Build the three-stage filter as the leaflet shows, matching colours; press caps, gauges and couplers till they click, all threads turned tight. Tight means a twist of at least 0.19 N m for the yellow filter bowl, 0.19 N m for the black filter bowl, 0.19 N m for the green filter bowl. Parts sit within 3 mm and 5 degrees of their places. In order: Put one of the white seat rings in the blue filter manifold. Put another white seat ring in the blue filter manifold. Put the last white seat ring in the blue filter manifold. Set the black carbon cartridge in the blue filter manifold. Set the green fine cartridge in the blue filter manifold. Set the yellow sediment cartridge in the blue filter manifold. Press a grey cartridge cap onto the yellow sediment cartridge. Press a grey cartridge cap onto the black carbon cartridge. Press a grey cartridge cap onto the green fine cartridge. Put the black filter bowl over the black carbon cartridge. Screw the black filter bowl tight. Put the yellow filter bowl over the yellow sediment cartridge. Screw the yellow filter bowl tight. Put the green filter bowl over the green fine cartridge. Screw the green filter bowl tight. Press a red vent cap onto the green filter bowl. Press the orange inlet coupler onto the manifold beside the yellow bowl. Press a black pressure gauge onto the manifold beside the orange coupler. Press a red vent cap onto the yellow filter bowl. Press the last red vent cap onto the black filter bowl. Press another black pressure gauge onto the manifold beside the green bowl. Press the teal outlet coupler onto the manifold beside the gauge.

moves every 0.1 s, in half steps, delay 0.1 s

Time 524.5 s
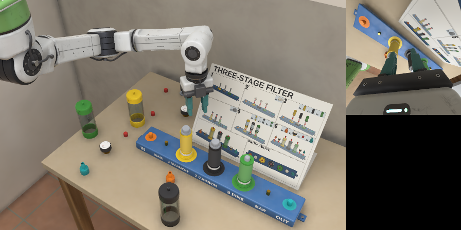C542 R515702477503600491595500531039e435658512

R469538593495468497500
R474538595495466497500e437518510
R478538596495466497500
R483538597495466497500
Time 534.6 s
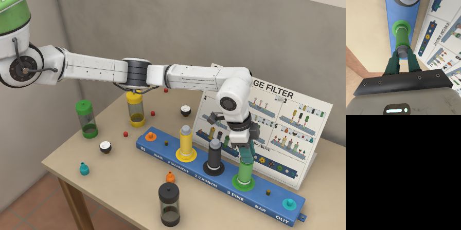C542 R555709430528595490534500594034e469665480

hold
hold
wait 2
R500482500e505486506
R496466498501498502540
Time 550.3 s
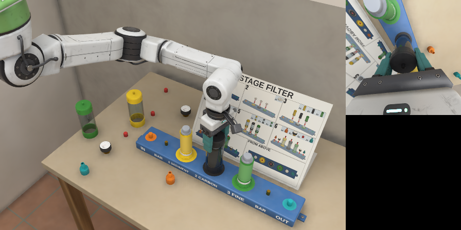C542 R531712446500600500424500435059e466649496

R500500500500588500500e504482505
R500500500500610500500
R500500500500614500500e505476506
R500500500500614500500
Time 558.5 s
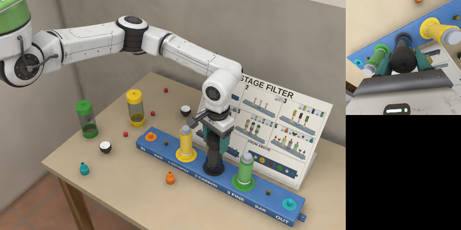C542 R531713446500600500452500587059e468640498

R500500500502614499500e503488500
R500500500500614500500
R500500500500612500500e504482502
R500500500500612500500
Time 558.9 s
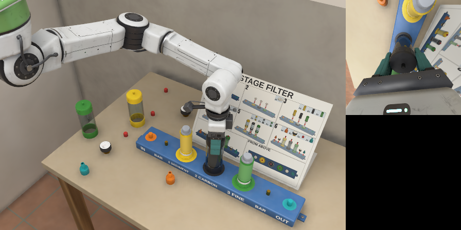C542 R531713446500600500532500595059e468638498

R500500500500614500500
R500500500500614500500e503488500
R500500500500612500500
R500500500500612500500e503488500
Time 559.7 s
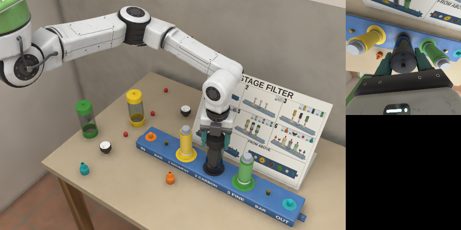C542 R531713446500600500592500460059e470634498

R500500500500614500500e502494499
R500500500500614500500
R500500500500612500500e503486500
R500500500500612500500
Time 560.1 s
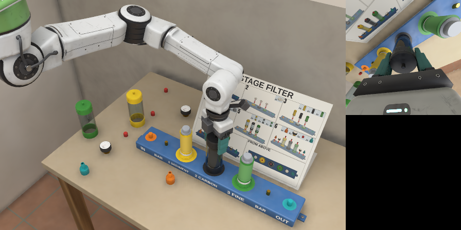C542 R530713446499600500533500406059e470632497

R500500500500614500500
R500500500500606500500e502494499
R500500500500568500500
hold
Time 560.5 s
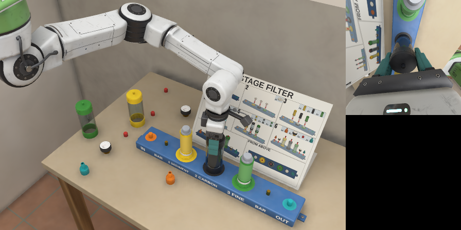C542 R530713446500600500464500407059e471631497

hold
R500500500500500500500
R500500500500500500510
R500500500500500500509
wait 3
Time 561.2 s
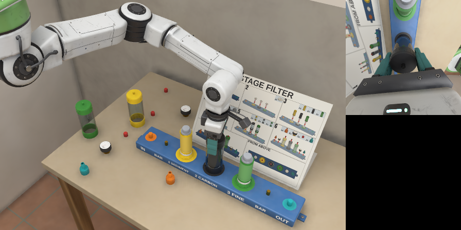C542 R531713446500600500463500407065e471631497

hold
R500498500500492500500
R500498500500456500500
R500500500500418500500e498502501
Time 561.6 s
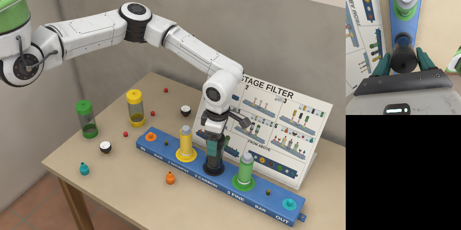C542 R531713446500600500468500405068e471631497

R500500500500398500500
R499500498500394500500e498504501
R499500498500392500500
R500500500500392500500e498504501
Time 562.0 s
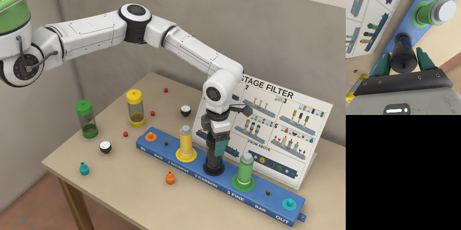C542 R531713446500600500540500408068e470632498

R500498500500392500500
R500498500500394500500
R500500500500394500500e496508501
R500500500500400500487
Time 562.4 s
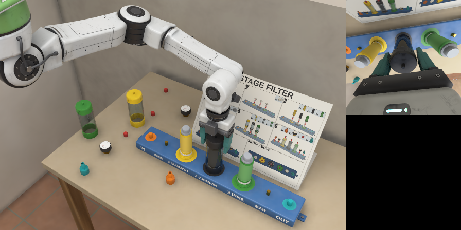C542 R531713446500600499593500464068e469634498

R500500500500436500500
R499500498500476500500
hold
hold
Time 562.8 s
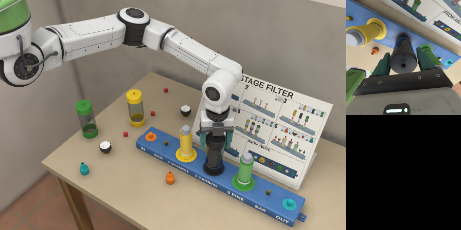C542 R531713446500600499600500502068e469635498

hold
hold
hold
R500500500500508500500
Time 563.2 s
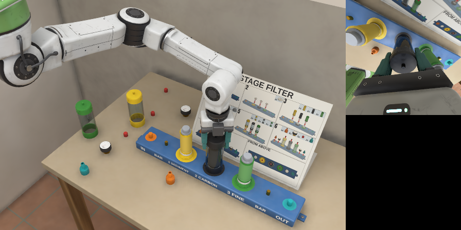C542 R531713446500600499600500501059e469635498

R500500500500546500500e504490499
R500500500500588500500
R500500500500608500500
R500500500500612500500e503494497
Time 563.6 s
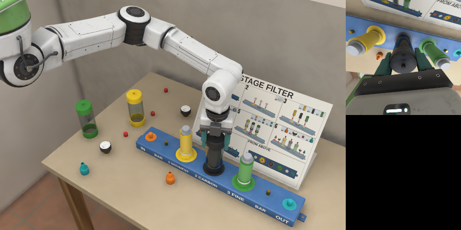C542 R531713446500600499592500460059e470634498

R500500500500614500500
R500500500500612500500e504488499
R500500500500604500500
R500500500502590499500
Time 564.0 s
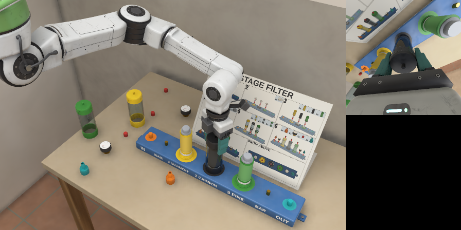C542 R531713446499600499534500406059e470632497

R500500500502564499500
R500500500500540500500e502494499
R500500500500522500500
hold
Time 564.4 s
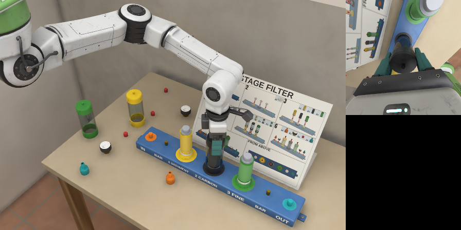C542 R531713446500600500497500400060e471631497

hold
R500500500500508500514
hold
hold
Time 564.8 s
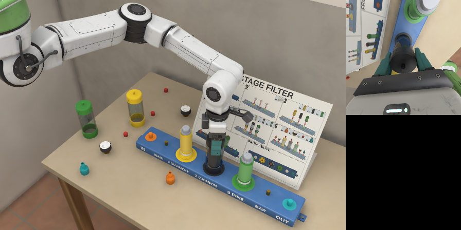C542 R531713446500600500493500400059e471631497

hold
hold
hold
hold
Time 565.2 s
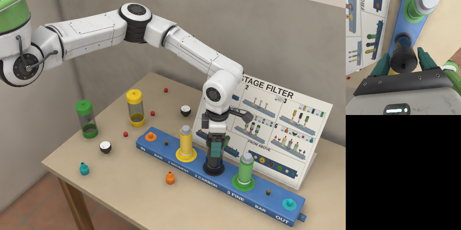C542 R531714446500600500492500400074e471631497

hold
R500480500
R498458501
R495432504500496500500
R489418509500488500500e487450519
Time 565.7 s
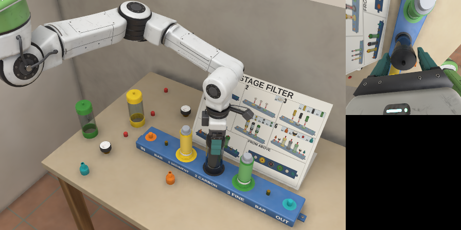C542 R530708446500600500492500400074e470627499

R470430529500466500500e468452533
R447454549500444500500e447464549
R435480562500432500500
R430498566498426501511
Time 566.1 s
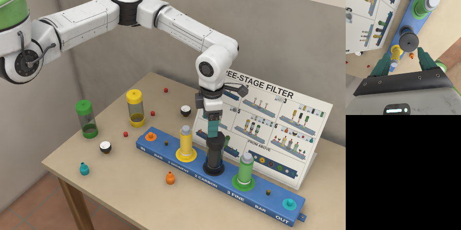C542 R522695454500600500522500402074e459620508

R430504566498424501500e421494553
R430514566501424502500
R432512565501424502500
R430512566500424500500
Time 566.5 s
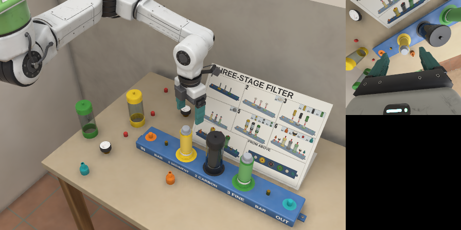C542 R508697468500600500570500429085e442619518

R430514566500426500500e411506532
R430514566500426500500e412498526
R430514566500424500500
R430514566498424501500
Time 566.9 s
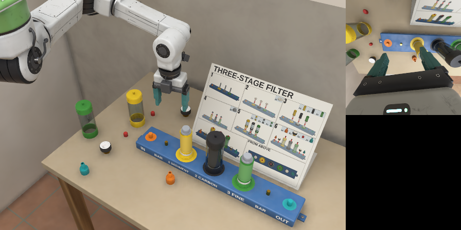C542 R493700482501600500597499476085e422620525

R432510565498424501500
R432512565501424502500e409498508
R431514568501426502500
R431514568501426502500
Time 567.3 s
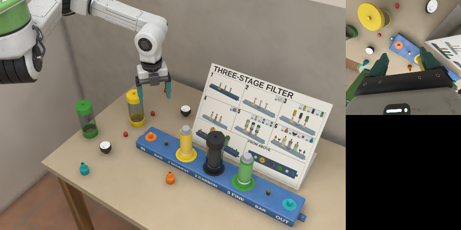C542 R478702496500600500595500532085e402621526

R432514565500426500500
R436510561500430500500e417502490
R450508546500446500500e438500490
R467506532501464502500e458512491
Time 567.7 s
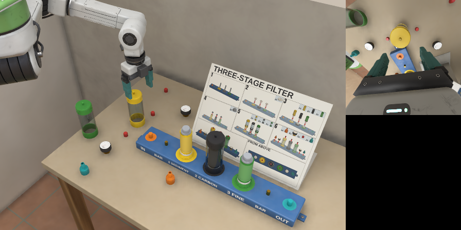C542 R464705509500600500566500575085e385623524

R483502517501482502500e479516494
hold
R500500500500500500500
hold
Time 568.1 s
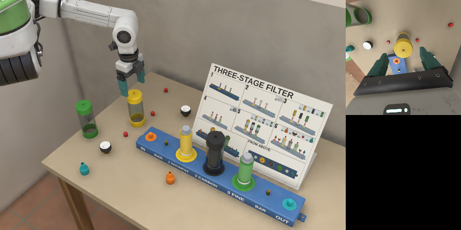C542 R461706513500600500557500582085e382625524

hold
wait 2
R500516500
R500534500
R500554500
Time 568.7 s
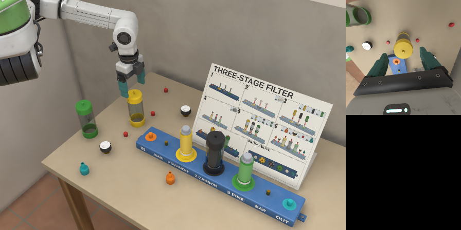C542 R461709513500600500557500582085e383627523

R502562499
R500558500
R500544500
R499524498
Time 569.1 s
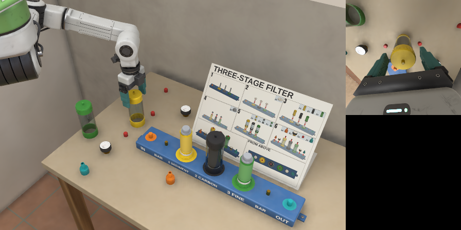C542 R461721513500600500557500582085e384635523

hold
R500500500
R500500500500500500470
Re504494502
hold
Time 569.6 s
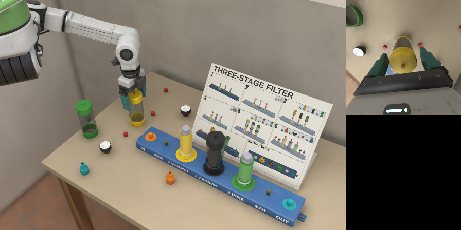C542 R461722513500600500557500582085e384635523

hold
hold
R500498500
hold
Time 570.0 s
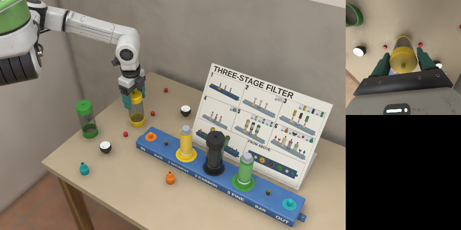C542 R461722513500600500557500582061e384635523

hold
hold
hold
R503480500500498500500
R509458498500492500500
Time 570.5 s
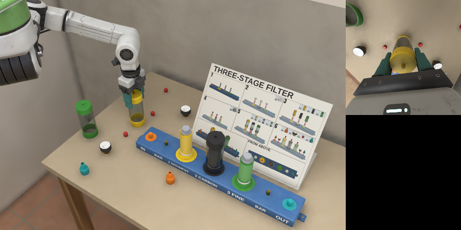C542 R461721513500600500556500583059e384634523

R527436498500478500500
R547424496500460500500e539468511
R567424495500444500500e561470513
R581434493500432500500e571480512
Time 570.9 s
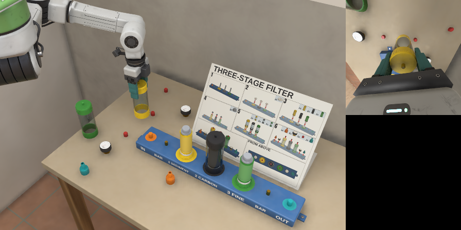C542 R470706512500600500532500595059e391628525

R588450492500426500500e582488509
R588458492500424500500e583490504
R585464487500424500500e579494500
R578466483500422500500e574492497
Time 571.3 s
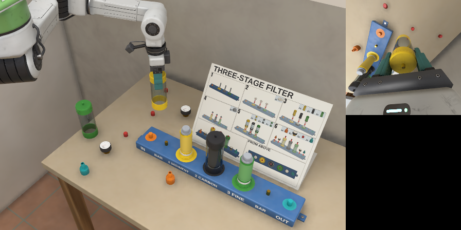C542 R489697510500600500478500597059e409626526

R568466475500422500500e571490494
R562466467502424499500e564488492
R551466458502424499500e557492490
R543466452500424500500e552490489
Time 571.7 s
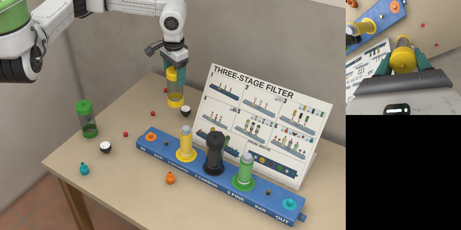C542 R502690503500600500429500570059e423624524

R534468441499424498500e545484490
R524466434499424498500
R515464423500424500500
R507466417500422500500
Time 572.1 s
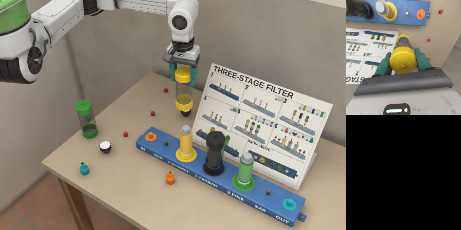C542 R508683489500600500402500522059e432621522

R500470412500422500500e541484486
R498470412500424500500e541482486
R499474413500426500500e547486481
R499482419500430500500e542490482
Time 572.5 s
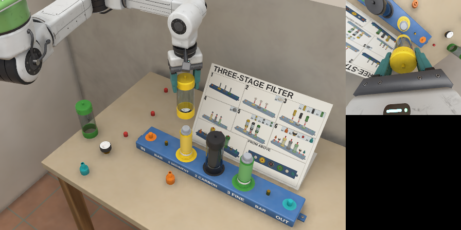C542 R508677471500600501406500467059e441618519

R499498438500446500500e535500485
R500510460497466500500e523508490
R501508483497482500500
R499504496500494500500
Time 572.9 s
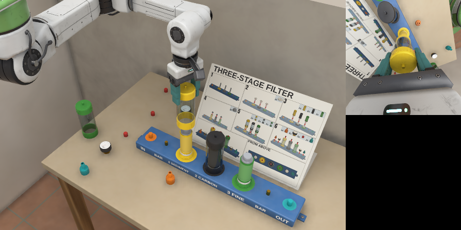C542 R508677462500600500419500442059e446618516

hold
hold
R500498500
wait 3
R500514500
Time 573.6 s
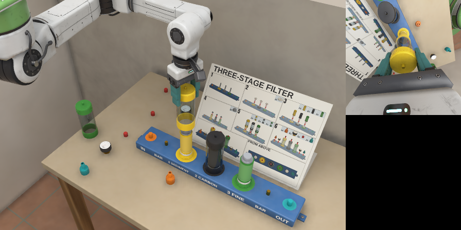C542 R508678462500600500419500442059e446618516

R500530500
R499546498
R500554500
R500570500e500536497
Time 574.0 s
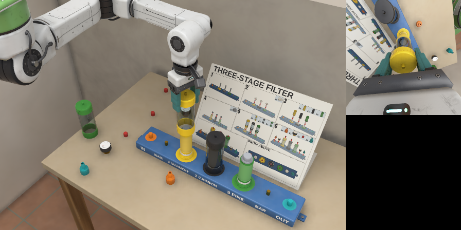C542 R508687461500600500419500442059e446624516

R500582500e502538496
R499588498
R499582498
R500560500
